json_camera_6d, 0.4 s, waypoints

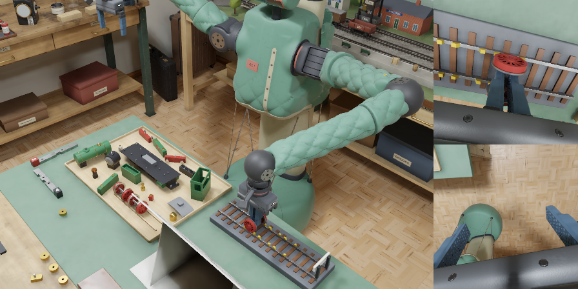R -411 -459 1810, 0 80 60, -79 -37 49, 110. L 115 224 1355, -1 80 60, -71 -43 56, 7. Base. Camera 1047, 1 -80 -60
{"right": {"position": [-0.411, -0.459, 1.810], "rotation": [-0.609, 0.473, -0.637, -0.793, -0.367, 0.486], "gripper": 0.110}, "left": {"position": [0.115, 0.224, 1.355], "rotation": [-0.703, 0.421, -0.573, -0.711, -0.426, 0.560], "gripper": 0.007}, "base": [0.000, 0.000, 0.000]}

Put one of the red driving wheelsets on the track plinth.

{"right": {"position": [-0.411, -0.459, 1.810], "rotation": [-0.609, 0.473, -0.636, -0.793, -0.368, 0.486], "gripper": 0.110}, "left": {"position": [0.114, 0.223, 1.354], "rotation": [-0.703, 0.421, -0.573, -0.711, -0.426, 0.560], "gripper": 0.023}, "base": [0.000, 0.000, 0.000]}
